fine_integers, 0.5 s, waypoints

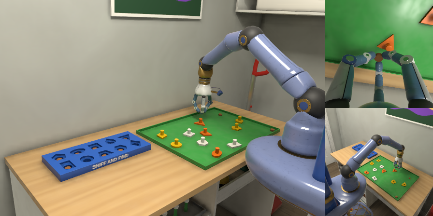R 618 -125 70, 1 -1 -100, 28 96 -1, 18, tips 0 -17 146, 15 8 146, -14 9 146. Base. Camera -253 998 553, 68 -66 -32, -68 -73 5
61778,-12495,7036,4509,31019,-164,1792,0,-1741,14565,1451,830,14563,-1438,860,14570,0,0,0

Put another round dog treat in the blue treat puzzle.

60694,6843,7151,4506,31058,-36,295,0,-1451,14530,1081,582,14417,-1077,665,14423,-2,-20,0
